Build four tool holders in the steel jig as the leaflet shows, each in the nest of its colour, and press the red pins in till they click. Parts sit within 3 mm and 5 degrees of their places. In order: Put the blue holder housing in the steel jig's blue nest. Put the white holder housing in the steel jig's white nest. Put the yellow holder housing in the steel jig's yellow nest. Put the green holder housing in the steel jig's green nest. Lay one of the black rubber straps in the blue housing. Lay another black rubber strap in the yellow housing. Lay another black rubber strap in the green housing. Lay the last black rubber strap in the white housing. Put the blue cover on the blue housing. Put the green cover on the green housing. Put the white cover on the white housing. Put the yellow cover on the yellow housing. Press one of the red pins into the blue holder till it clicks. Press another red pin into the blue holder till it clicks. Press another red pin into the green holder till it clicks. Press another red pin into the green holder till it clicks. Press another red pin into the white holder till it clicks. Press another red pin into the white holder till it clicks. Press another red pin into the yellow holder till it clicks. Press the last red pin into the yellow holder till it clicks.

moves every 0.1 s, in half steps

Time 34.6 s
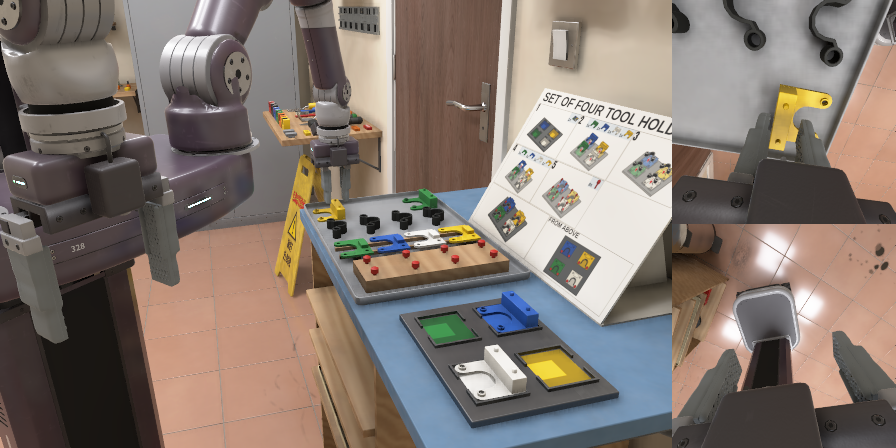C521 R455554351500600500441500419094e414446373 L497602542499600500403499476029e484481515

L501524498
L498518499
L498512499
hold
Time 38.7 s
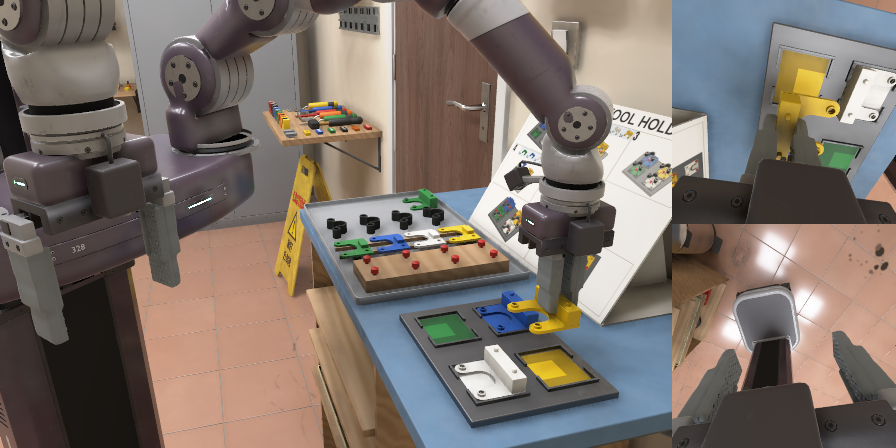C521 R455554350500600500441500419094e414446373 L568591404499600501403499476017e519490426

L515544462
L506542485
L501532496
L499520502
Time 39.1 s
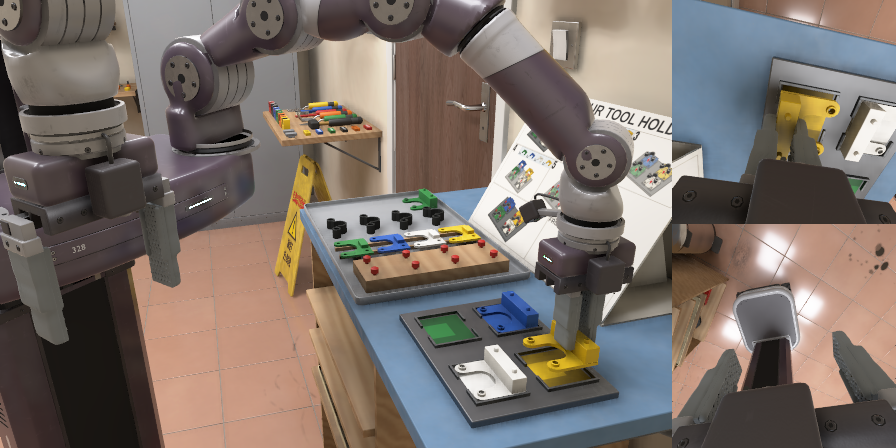C521 R455554350500600500441500419094e414446373 L570600399499600501403500476017e522499423

L499508502
L497502500
hold
hold
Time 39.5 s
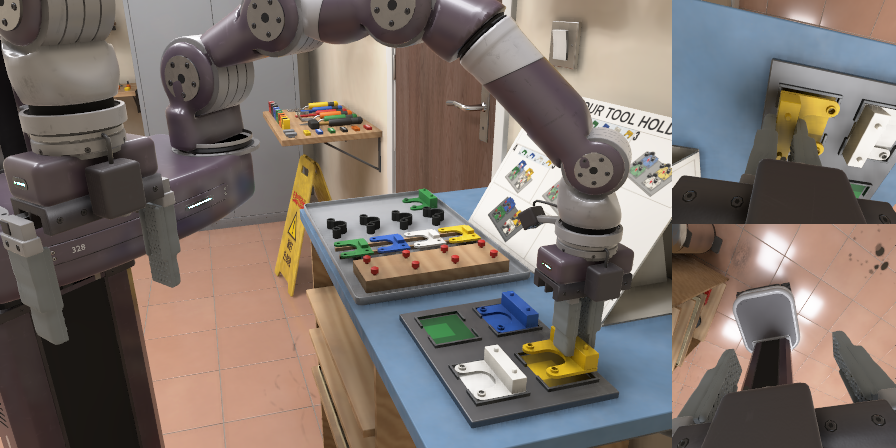C521 R455554350500600500441500419094e414446373 L570601399500600500403500476017e522500423

hold
hold
hold
L498498503
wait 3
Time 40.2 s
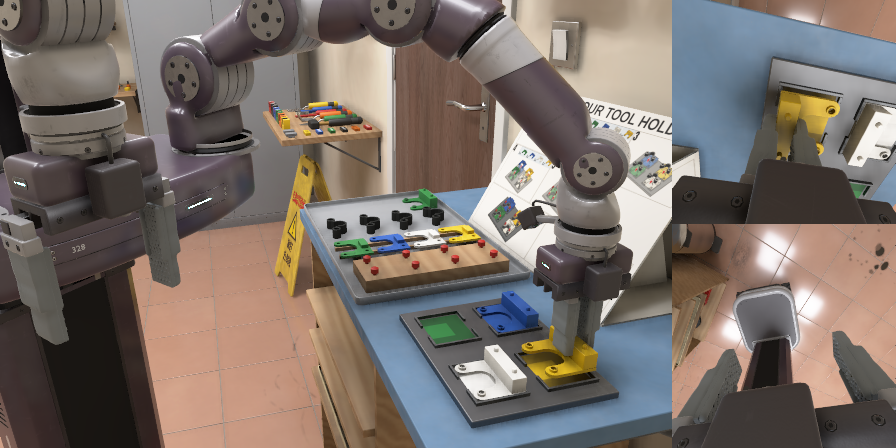C521 R455554350500600500441500419094e414446373 L570601399500600500403500476017e522500423

L500500500496502495500
L501504498494502488500
L500506500
L496506502
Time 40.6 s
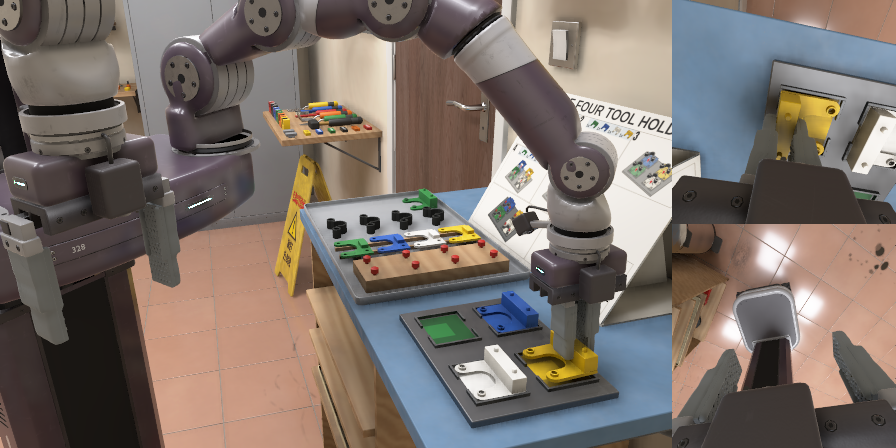C521 R455554350500600500441500419094e414446373 L571602399505600498403504477017e521499423

L495502504
L492502504
L493502503504500505500
L496506502506500512500
